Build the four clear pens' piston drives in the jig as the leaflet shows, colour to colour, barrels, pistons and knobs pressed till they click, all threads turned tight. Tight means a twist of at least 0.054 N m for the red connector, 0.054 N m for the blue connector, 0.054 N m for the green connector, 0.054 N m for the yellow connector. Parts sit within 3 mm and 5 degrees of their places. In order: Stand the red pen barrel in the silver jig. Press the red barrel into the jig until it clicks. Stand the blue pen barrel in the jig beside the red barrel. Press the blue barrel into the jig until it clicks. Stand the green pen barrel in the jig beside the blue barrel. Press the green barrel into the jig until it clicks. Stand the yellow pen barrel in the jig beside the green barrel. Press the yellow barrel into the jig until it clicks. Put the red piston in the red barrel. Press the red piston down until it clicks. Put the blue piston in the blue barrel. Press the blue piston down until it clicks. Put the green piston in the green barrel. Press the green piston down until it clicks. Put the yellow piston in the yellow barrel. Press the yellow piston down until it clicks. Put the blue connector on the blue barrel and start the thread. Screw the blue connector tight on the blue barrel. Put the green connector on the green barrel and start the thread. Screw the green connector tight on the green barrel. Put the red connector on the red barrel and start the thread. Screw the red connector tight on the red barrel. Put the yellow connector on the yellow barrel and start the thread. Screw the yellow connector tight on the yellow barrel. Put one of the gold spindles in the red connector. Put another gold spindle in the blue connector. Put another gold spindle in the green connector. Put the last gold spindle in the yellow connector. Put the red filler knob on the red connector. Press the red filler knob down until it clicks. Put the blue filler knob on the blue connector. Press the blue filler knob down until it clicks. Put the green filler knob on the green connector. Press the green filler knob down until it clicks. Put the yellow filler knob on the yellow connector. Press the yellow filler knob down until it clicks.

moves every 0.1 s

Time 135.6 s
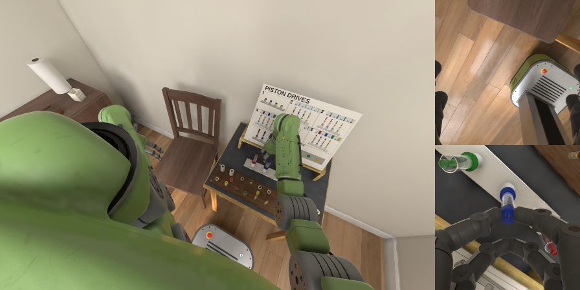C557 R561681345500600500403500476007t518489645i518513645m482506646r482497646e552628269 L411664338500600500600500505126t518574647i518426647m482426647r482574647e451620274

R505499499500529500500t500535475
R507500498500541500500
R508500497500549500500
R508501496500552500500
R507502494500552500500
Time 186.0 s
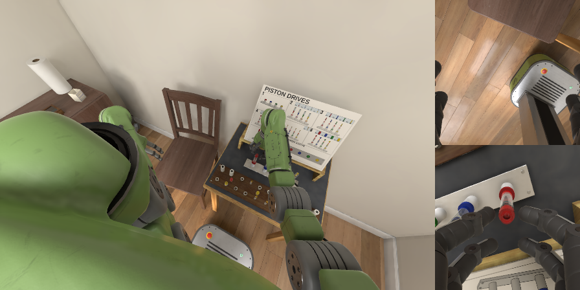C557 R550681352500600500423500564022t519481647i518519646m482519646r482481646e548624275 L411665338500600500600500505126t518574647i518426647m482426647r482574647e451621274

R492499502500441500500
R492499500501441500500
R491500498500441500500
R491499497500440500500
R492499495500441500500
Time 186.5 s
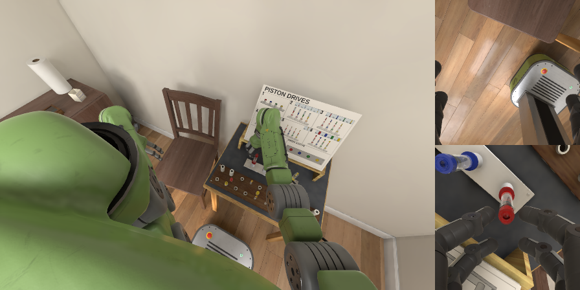C557 R545681353500600500408500462022t519481647i518519646m482519646r482481646e546622276 L412665338500600500600500505126t518574647i518426647m482426647r482574647e451621274

R494499493500441500500
R495499492500441500500
R496499491500441501500
R498499490500441501500
R500500489501440500500
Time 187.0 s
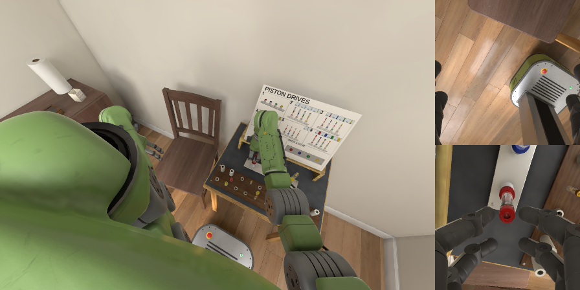C557 R542681349500600500491500400022t519481647i518519646m482519646r482481646e545622272 L412665338500600500600500505126t518574647i518426647m482426647r482574647e451621274

R502500490501440500500
R504499491500441500500
R506499492500441500500
R507500492500441500500
R508499494500441500500
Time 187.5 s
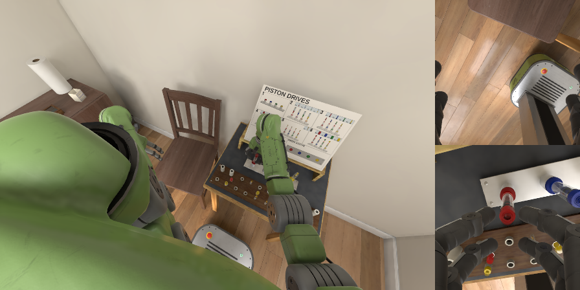C557 R544681345500600500585500447022t519481647i518519646m482519646r482481646e546622268 L412665338500600500600500505126t518574647i518426647m482426647r482574647e451621274

R509499496500440500500
R509500498500442500500
R508499499500451500500
R506499500500461500500
R504499500501475500500
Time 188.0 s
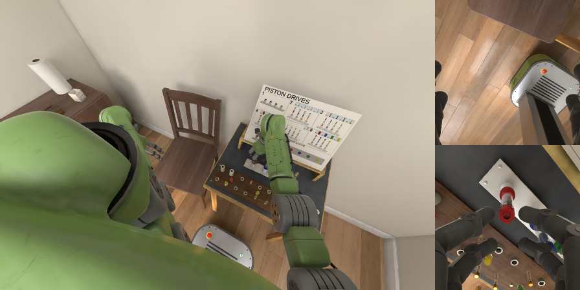C557 R548681345500600500593500538022t519481647i518519646m482519646r482481646e547619268 L412665338500600500600500505126t518574647i518426647m482426647r482574647e451621274

R502499500501487500500
R501499499500495500500
hold
hold
hold
R501499499t500503500i500498500m500498500r500502500
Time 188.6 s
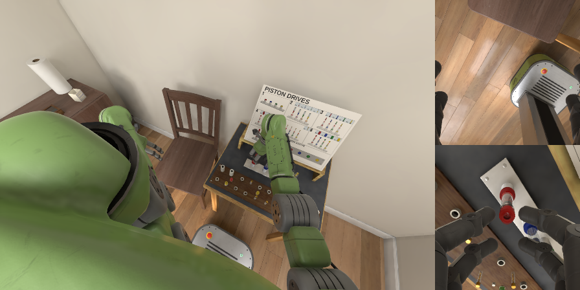C557 R549681345500600500587500549022t519481647i518519646m482519646r482481646e547618268 L412665338500600500600500505126t518574647i518426647m482426647r482574647e451621274

Rt500505500i500496500m500495500r500505500
Ri500496500
Rt500505500i500496500m500495500r500505500
Rt499500500i500496500m500495500r500505500
Ri500496500m500495500r500505500
